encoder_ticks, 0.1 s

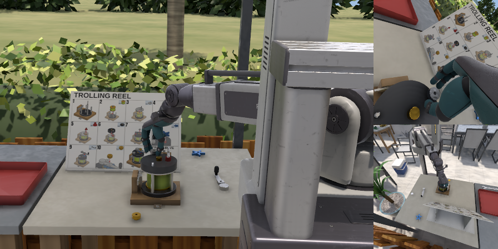R joints -41 82 83 2 -46 -6, 538 455 140, 1 -3 -100, 70 71 -1, 32, tips 15 24 122, 24 71 122, 6 72 122, -9 31 78, -18 32 70. Torso joints 697. Base. Camera -757 324 621, 96 2 -29, 3 -100 3
1579,2985,83,2072,1524,1982,32,15,24,122,24,71,122,6,72,122,-9,31,78,-18,32,70,697,0,0,2048

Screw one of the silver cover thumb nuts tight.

1631,2987,105,2322,1440,1544,31,15,26,122,24,70,122,6,71,122,-9,31,77,-18,32,70,697,0,0,2048
